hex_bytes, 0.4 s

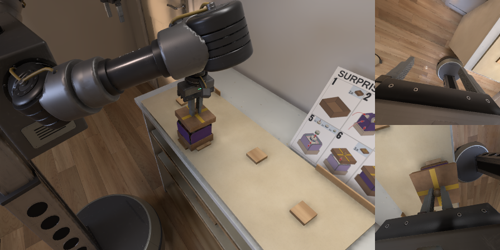R -26 543 664, -10 100 2, -85 -7 -52, 17. L -387 396 1243, 0 100 0, 67 0 -75, 110. Camera 693, -7 67 74, 100 10 0

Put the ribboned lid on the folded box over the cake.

80980C8B1800800800EBC7FF7FF800800800800000
